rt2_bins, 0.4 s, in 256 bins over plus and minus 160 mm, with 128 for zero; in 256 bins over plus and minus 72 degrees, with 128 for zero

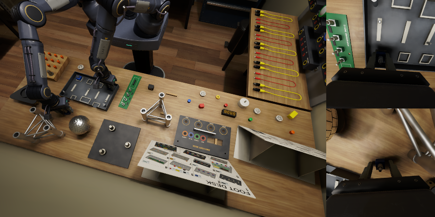R 645 -175 21, -1 0 -100, 46 -89 0, 47. L 431 5 26, 1 0 -100, -6 -100 0, 25. Base. Camera 839 422 858, -39 -7 -92, -25 97 3

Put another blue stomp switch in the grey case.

0 127 128 128 127 128 128 254 128 128 128 128 128 128 174 128 128 128
